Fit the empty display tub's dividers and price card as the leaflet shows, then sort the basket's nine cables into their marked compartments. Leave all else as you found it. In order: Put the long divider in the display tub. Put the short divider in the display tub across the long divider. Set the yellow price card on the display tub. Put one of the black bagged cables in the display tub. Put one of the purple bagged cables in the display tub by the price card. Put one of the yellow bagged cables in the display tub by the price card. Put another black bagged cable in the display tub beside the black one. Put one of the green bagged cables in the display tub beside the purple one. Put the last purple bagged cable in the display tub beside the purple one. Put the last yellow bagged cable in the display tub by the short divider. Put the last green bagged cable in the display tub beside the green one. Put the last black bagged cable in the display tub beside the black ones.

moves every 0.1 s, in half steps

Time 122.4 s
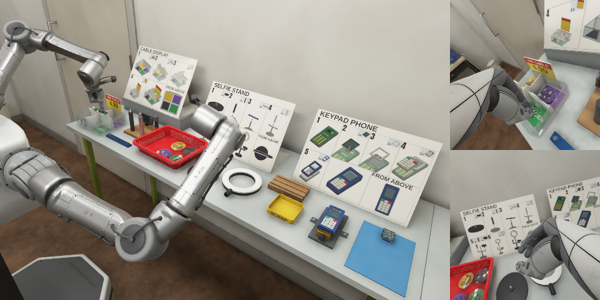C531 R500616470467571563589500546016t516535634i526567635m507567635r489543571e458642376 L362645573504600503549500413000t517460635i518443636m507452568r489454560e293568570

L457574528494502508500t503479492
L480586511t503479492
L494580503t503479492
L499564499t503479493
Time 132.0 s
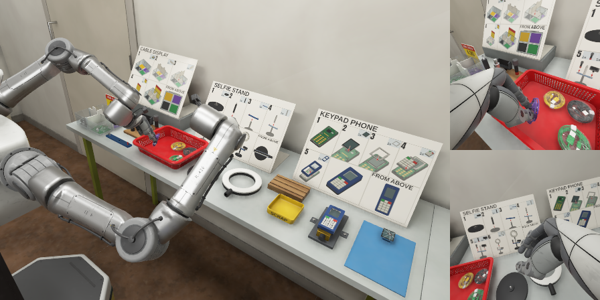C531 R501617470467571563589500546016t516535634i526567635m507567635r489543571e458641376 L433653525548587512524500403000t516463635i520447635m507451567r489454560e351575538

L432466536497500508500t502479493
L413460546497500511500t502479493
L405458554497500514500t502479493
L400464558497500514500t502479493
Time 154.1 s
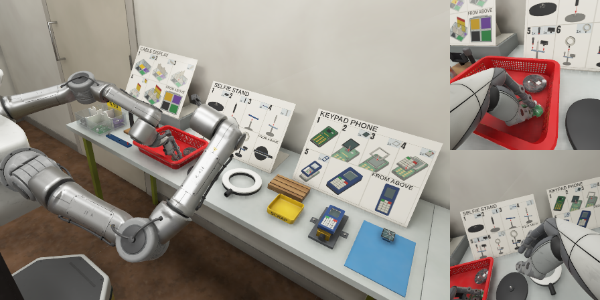C531 R501616470467571563589500546016t516535634i526567635m507567635r489543571e458641376 L460671513545589499497500400000t517459634i528446636m507453576r489457567e366605533

L499494499t502482494i493515494m500500497r500500497
L497476500t502483494i491513494m500500497r500499497
L494454500t502483494i492515493m500500497r500499497
L479432504t502482493i497520491m500500497r500499497
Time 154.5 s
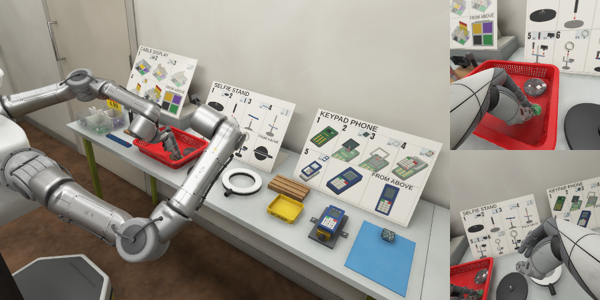C531 R501616470467571563589500546016t516535634i526567635m507567635r489543571e458641376 L460665513545589499497500400000t517459635i519442636m507453571r489456563e366603533

L462422507t502481493m500500497r500499498
L449434511t502481493m500499497r500499498
L449456511t502482493r500498499
L467478507t502482493m500499499
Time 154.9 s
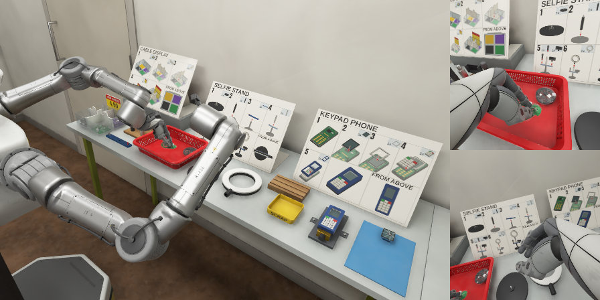C531 R500616470467571563589500546016t516535634i526567635m507567635r489543571e458641376 L451654515546589499497500400000t517458634i520442636m507452568r489454561e359593539

Lt502482493
Lt502482493
Lt502482494
Lt502482494
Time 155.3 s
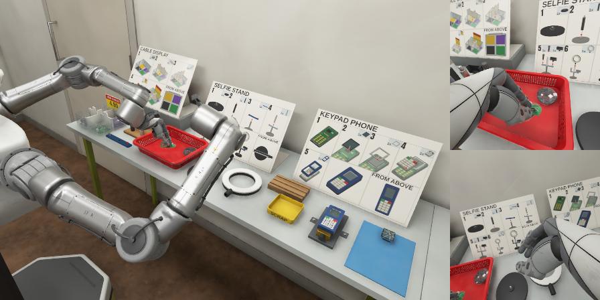C531 R501616470467571563589500546016t516535634i526567635m507567635r489543571e458641376 L451654515545589499497500400000t517458634i520442636m507452568r489453561e359592540

Lt502482494
Lt502482493
Lt502482493
L496498501t502482493
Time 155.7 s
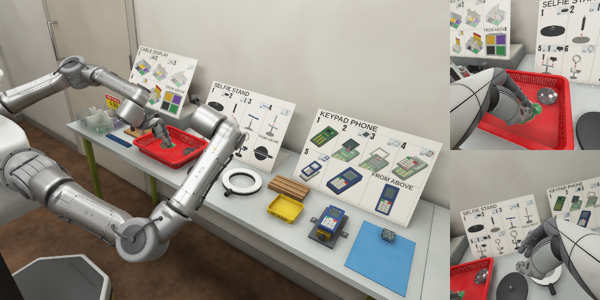C531 R501616470467571563589500546016t516535634i526567635m507567635r489543571e458641376 L450654515545589499497500400000t517458634i520442637m507452568r489453561e359592540

L479492510500498500500t502482493
L453486524500494503500t502482493
L425476537500490506500t502482493
L408472546499488507500t502482494
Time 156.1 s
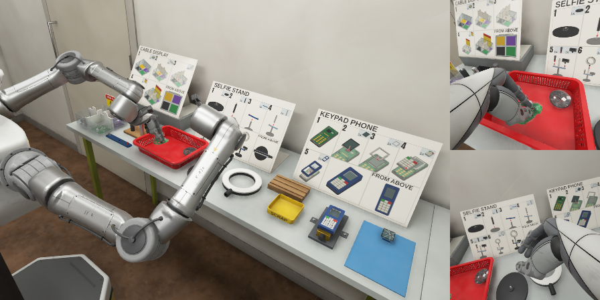C531 R501616470467571563589500546016t516535634i526567635m507567635r489543571e458641376 L440651521544590501502500400000t517458634i520442637m507452568r489453561e354589545

L399470551497488508500t502482494
L398470553497488508500t502482494
L398472555498486510500t502482493
L399474557498486510500t502482493
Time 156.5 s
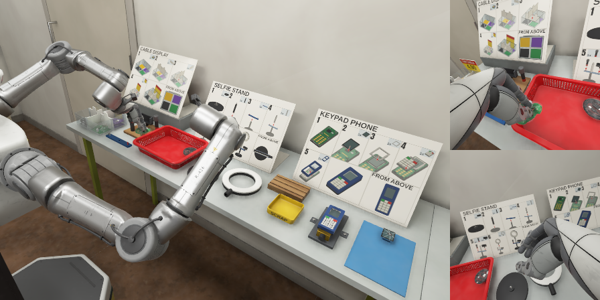C531 R500616470467571563589500546016t516535634i526567635m507567635r489543571e458642376 L419645532539592503511499401000t517458634i520442637m507452568r489453561e339583557

L400478558498486510500t502482493
L400484561498486510500t502482493
L402490565498486510500t502482493e422474534
L402494568497486511500t502483493e418474530
